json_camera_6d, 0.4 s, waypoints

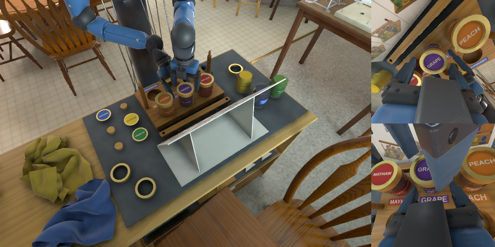R -21 -142 866, 50 85 16, -80 52 -30, 81. L 0 -154 802, 3 54 84, -94 -27 21, 84. Base. Camera 723, -4 -54 -84
{"right": {"position": [-0.021, -0.142, 0.866], "rotation": [0.344, -0.021, -0.939, -0.798, 0.521, -0.304], "gripper": 0.081}, "left": {"position": [0.000, -0.154, 0.802], "rotation": [-0.346, 0.795, -0.498, -0.938, -0.273, 0.215], "gripper": 0.084}, "base": [0.000, 0.000, 0.000]}

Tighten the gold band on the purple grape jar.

{"right": {"position": [-0.019, -0.142, 0.866], "rotation": [0.344, -0.022, -0.939, -0.798, 0.521, -0.304], "gripper": 0.081}, "left": {"position": [-0.001, -0.146, 0.814], "rotation": [-0.317, 0.800, -0.509, -0.948, -0.247, 0.202], "gripper": 0.044}, "base": [0.000, 0.000, 0.000]}
